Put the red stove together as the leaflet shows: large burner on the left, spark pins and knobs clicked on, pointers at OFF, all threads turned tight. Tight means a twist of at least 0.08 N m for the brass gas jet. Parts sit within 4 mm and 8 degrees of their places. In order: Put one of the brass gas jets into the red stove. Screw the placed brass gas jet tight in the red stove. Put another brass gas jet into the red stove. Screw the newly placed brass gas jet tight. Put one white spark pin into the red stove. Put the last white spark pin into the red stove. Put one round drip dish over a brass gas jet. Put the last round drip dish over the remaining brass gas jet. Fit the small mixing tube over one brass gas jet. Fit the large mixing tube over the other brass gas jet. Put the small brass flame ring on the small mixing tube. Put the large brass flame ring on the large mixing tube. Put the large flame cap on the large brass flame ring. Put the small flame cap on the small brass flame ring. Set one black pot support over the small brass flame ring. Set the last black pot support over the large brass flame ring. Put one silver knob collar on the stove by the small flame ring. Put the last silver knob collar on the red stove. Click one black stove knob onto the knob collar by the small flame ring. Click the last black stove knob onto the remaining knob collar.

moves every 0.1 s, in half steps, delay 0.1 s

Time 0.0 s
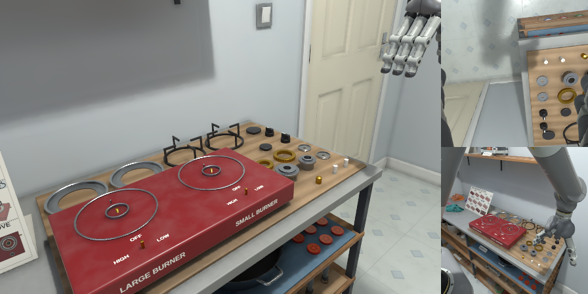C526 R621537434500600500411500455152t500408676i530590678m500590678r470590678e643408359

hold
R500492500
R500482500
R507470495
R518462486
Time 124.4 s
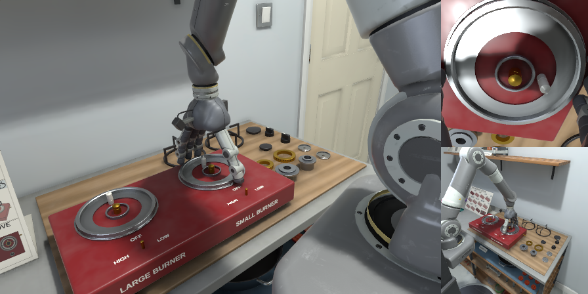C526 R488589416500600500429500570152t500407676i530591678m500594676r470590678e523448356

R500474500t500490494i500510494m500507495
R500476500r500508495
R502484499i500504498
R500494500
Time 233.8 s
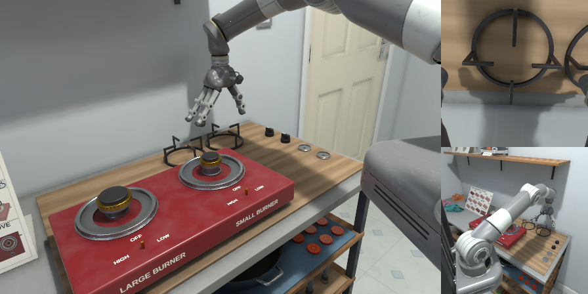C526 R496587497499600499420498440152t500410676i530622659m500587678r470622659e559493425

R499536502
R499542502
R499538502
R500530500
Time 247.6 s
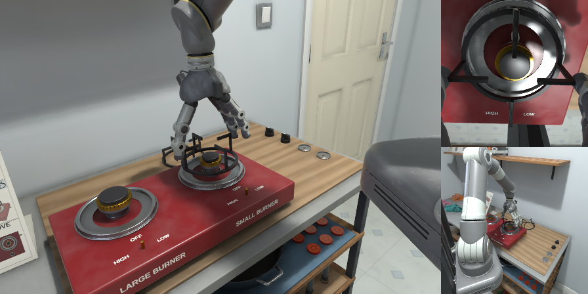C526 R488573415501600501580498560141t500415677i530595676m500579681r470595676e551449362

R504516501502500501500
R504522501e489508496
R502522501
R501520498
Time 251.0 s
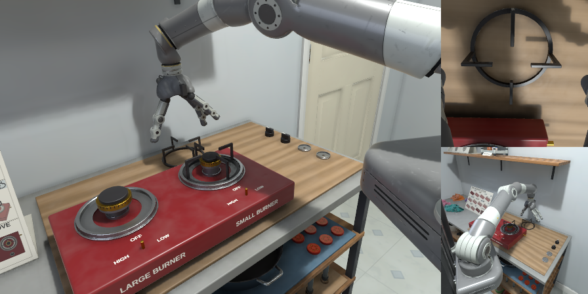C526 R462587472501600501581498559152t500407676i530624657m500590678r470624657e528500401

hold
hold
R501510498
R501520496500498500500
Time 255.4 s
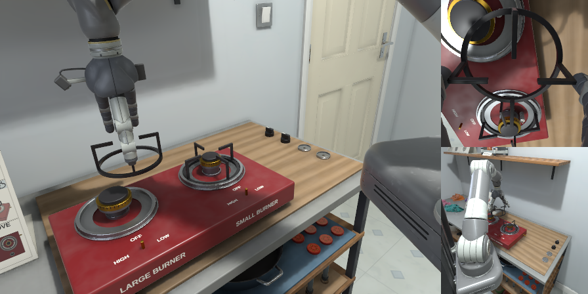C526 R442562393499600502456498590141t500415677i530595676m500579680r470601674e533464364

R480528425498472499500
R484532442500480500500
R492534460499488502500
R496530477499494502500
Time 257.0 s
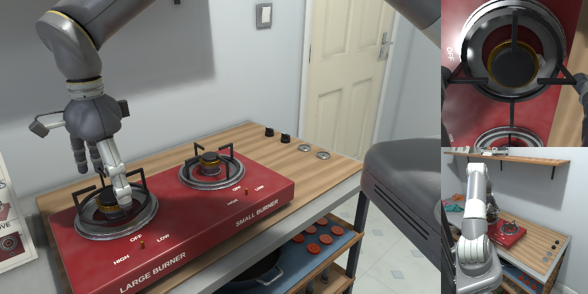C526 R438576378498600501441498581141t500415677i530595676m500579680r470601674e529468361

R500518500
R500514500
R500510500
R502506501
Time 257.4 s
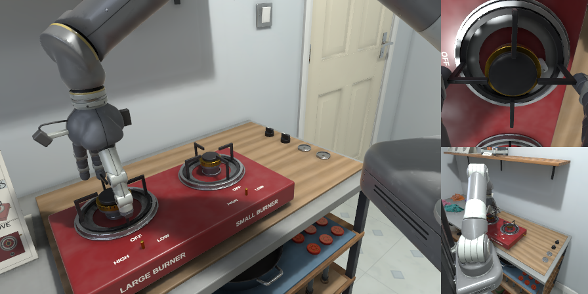C526 R438580378498600501441498581141t500415677i530595676m500579680r470601674e528470361

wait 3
Rt500505502m500492502r500499500
Rt500501500m500500501r500501500
R500496500t500498500m500501500r500501500
R500492500t500497500m500502500
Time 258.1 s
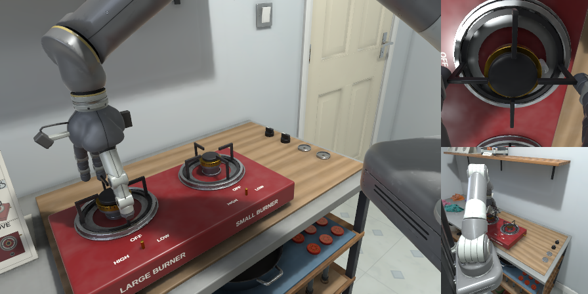C526 R438580379498600501441498581144t500414677i530595676m500581680r470602674e528470361

R502482501t500496500m500503500r500499500
R507474503t500501500i500530481m500502499r500523483
R524470516t500506501i500526484m500493501r500520486
R543470532500496500500t500512503i500514492m500484503r500509494e533464503
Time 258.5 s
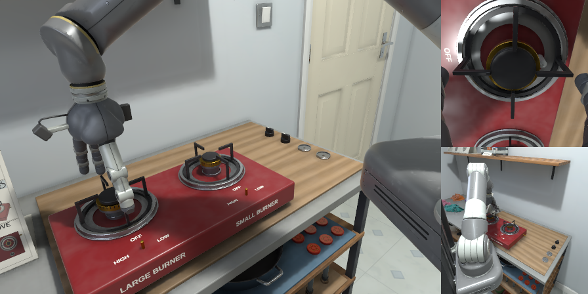C526 R440575380498600501441498581145t500413677i530615665m500582680r470616664e531466361

R564476549500494500500t500503499i500510492m500498498r500508493
R578482559500492500500t500507498m500495497
R585488566500490500500m500498497
R585492566501488498500t500507498m500492498
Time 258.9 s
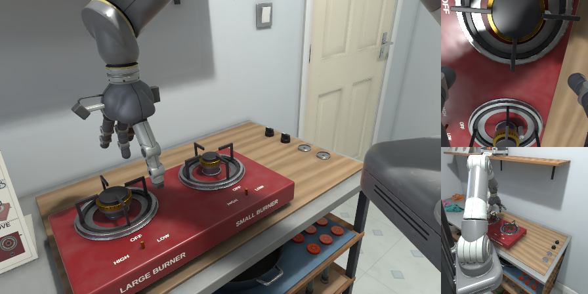C526 R456571393497600501436497577128t500422677i530624658m500572679r470623658e542456365

R584496564501488498500t500508499m500489499
R584498564501488498500t500510500m500489500r500501499
R586498565501486498500t500509500m500487500
R586498565501486498500t500508500m500487500
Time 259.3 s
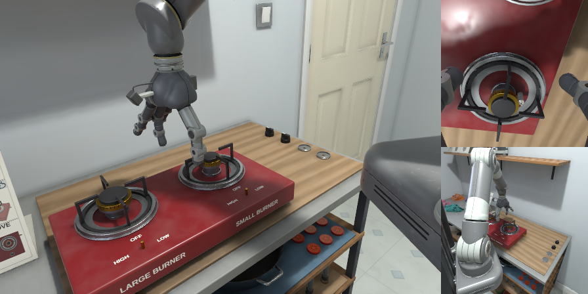C526 R475571407497600501428497570106t500431676i530624657m500560678r470624657e553449370

R584500566501486498500t500507500m500488500
R585500566499486497500t500508500m500488496
R585500566498486499500t500509500m500488491
R586500565500484500500t500510500m500487486
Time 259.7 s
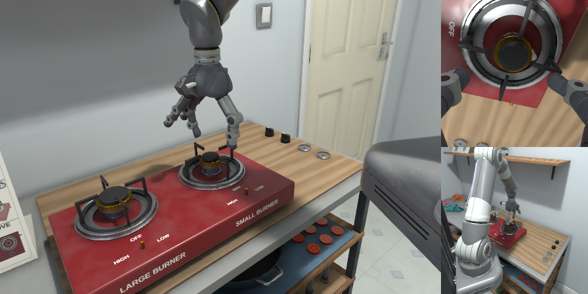C526 R494571422497600500421497561082t500439676i530624657m500544674r470625657e563446375

R584500564501484498500t500510500m500495493
R584498566501486498500t500510500m500496493
R585500566501486498500t500511494m500498495
R586500565501484498500t500512489
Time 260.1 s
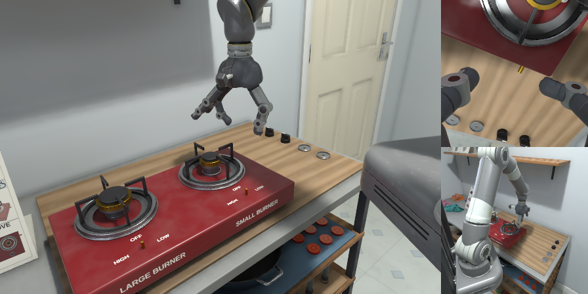C526 R513571437497600501414497551063t500450675i530624657m500536664r470625657e571444379

R586500565500484500500t500512485
R584502566500486500500t500510491m500497498r500499501
R584504566501486498500t500505501i500497502m500492497r500495505
R584508564503486499500t500499501i500500499m500501500r500501500
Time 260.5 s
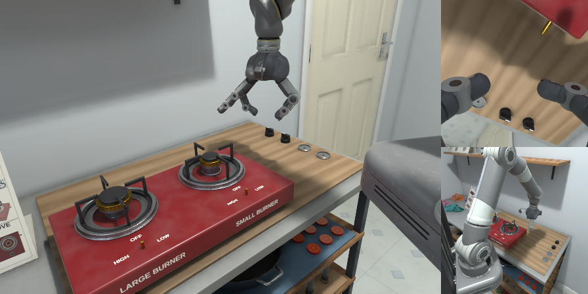C526 R532571451497600500408497540046t500463663i530624658m500532660r470624658e578444384

R584516564502488501500t500500496i500501499m500502501r500501499
R584522564500490500500t500499495
R581534562501490498500e509520542
R573544559501490498500t500499499m500501500r500503497
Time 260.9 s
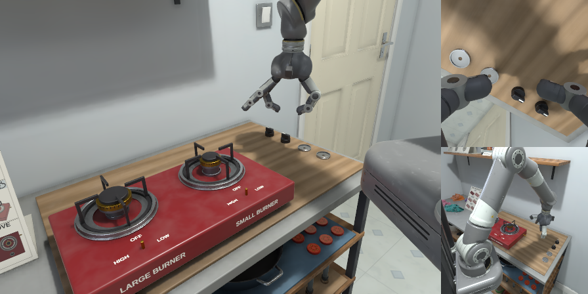C526 R551576465497600500405497532048t500463660i530625657m500534661r470622660e582447393

R564558549501492498500t500500499
R555568541502496501500
R538570528502496501500
R523564518r500504496
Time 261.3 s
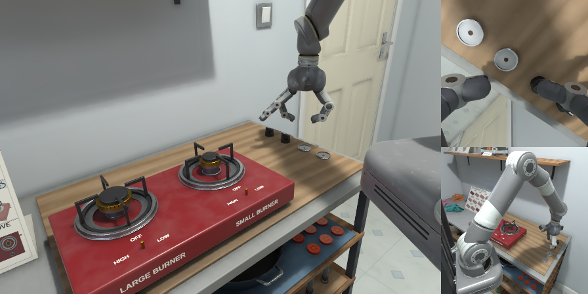C526 R563591475497600500404497527049t500463659i530625657m500535661r470622660e584454405

R510554508
R503542503
R502526501r500503497
R500514500
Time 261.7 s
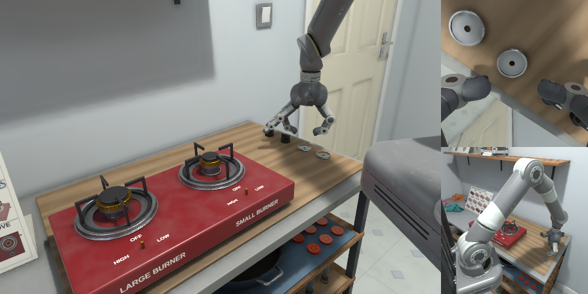C526 R564600476497600501404497526048t500463659i530625657m500535661r470622660e584459410

R501506498r500503497
hold
hold
R500498500500498500500r500503497
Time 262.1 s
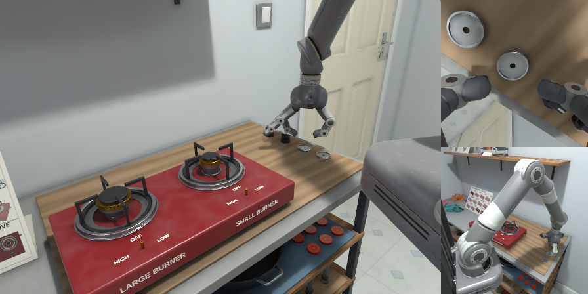C526 R565601476497600501404497527048t500463659i530625657m500535661r470621660e584459411

hold
R500500500500500500500
R500502500r500503497
R500510500
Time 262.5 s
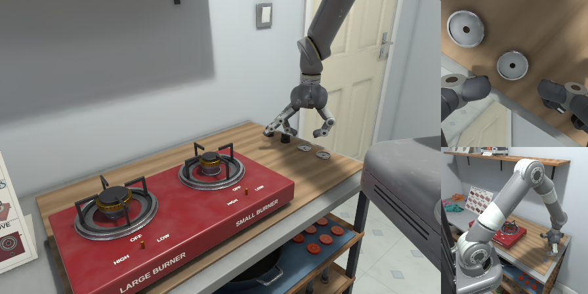C526 R565601476497600501403497526048t500463659i530625657m500535661r470620661e584459411

R499520502r500503497
R499534502r500503497
R500544500r500503497
R503542499r500503497
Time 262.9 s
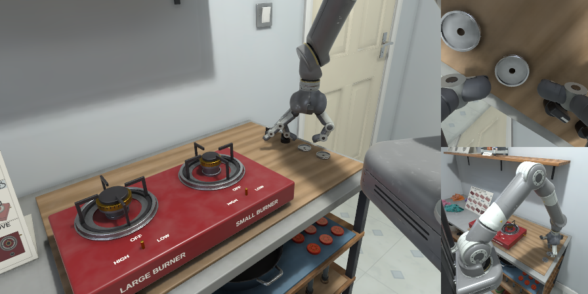C526 R564608476497600500403497526048t500463659i530625657m500535661r470618663e583463414

R503532499r500503497
R500518500
R500508500r500505496
R500502500r500506495
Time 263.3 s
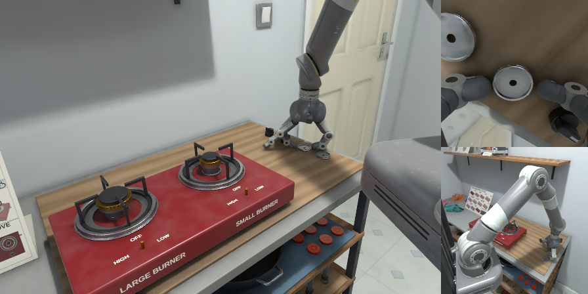C526 R565613476497600501403497526049t500463658i530625657m500535661r470616665e583466417

Rt500504499m500496499r500509492
R500502500t500506500m500494500
Rt500502500i500498502m500497499r500505496
Rt500505499i500494505m500492498r500500499
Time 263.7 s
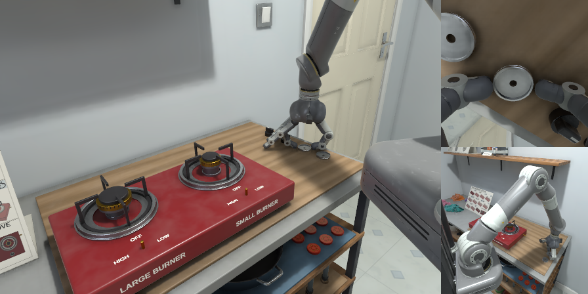C526 R565613476498600501403497526041t500467658i530625657m500531660r470621661e582466417

Rt500506498i500493506m500491496r500495504
Ri500493506m500492497r500492506
Rt500504499i500492506m500496499r500492506
Ri500493505m500497500r500492505
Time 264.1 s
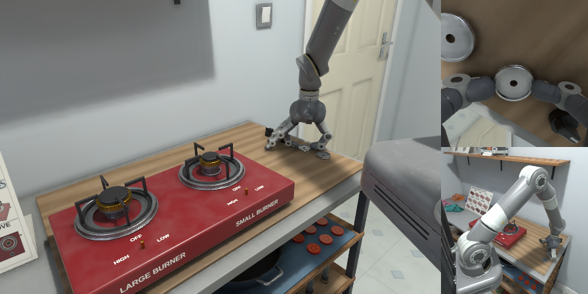C526 R565613476497600501403497526036t500468657i530617664m500528659r470615665e583466417

Ri500497502r500494504
Ri500496502m500496499r500494504
Ri500496503
hold
R503496499i500495503
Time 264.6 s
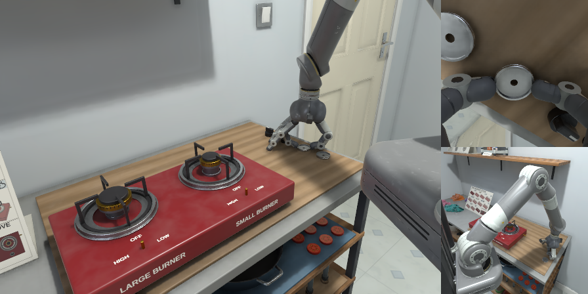C526 R564613476497600501403496526036t500469657i530612667m500528659r470611667e583466417

R501486498t500503499i500498501
R501468498m500496499
R497448497501496498500t500504499i500498501m500495499r500498501
R492428488500492500500i500495503r500496502
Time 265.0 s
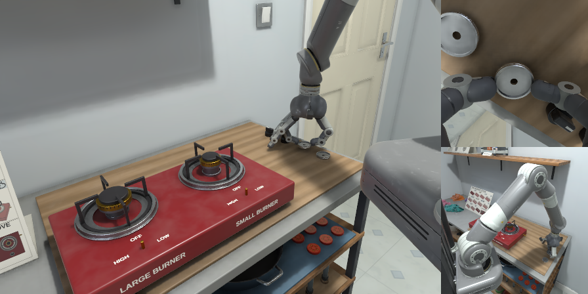C526 R564606476497600501403497525035t500469657i530609669m500527660r470608670e584461413

R484418476498488499500t500505499i500493504m500493498r500495503
R475418460498480499500i500492504m500492497r500493504
R464424445500474500500i500493504r500492504
R457436431500466500500t500505498i500493503
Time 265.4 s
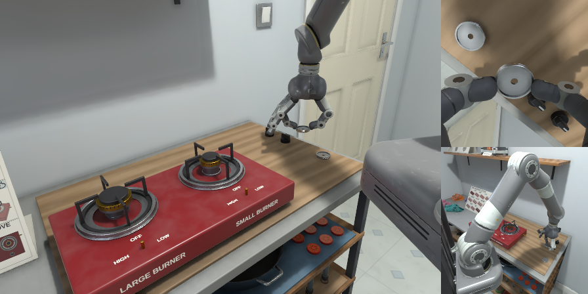C526 R559588467497600501401497510034t500470658i530601673m500528660r470601674e586450400

R451450422498458499500r500495502
R448466419498452499500
R444476415498448499500i500498501r500498501
R442484412498444499500
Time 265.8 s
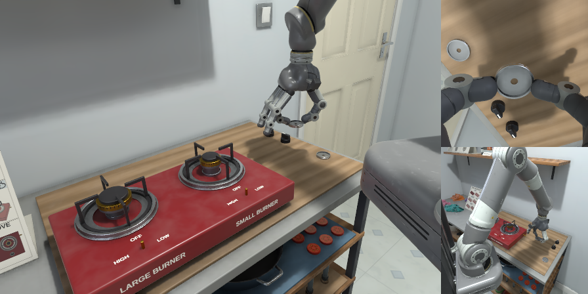C526 R547579449497600500403497474034t500470658i530596675m500528660r470596675e586443387

R444490413498442499500
R444496413498440499500e488488465
R444498413498440499500
R442498412499440502500
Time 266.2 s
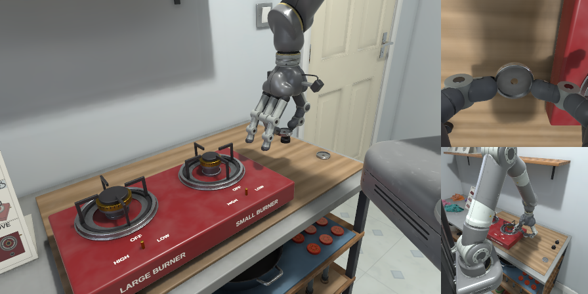C526 R535578430498600499425498434034t500470658i530595676m500528660r470595676e585440379

R442500412499440502500
R444500413498444499500
R444500413498446499500
R445502416499452502500
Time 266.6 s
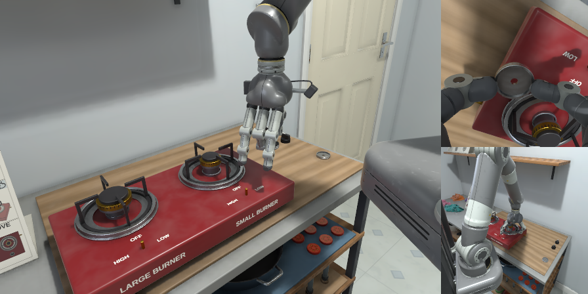C526 R522578410499600498461498408034t500470658i530595676m500528660r470595676e582439374

R448502419499458502500
R454502428498466499500
R461502441498474499500
R469502453499482502500
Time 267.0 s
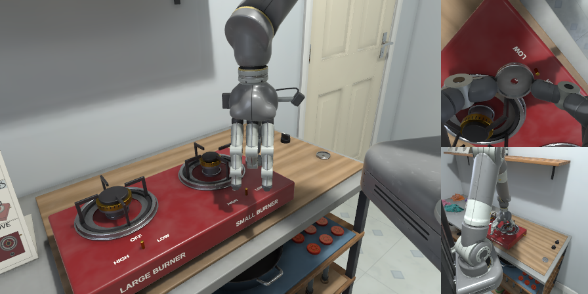C526 R512578394500600498488498401034t500470658i530595676m500528660r470595676e578440372

R477500465499488502500
R487502478500494500500
R494502489498496499500
R498502495497498501500
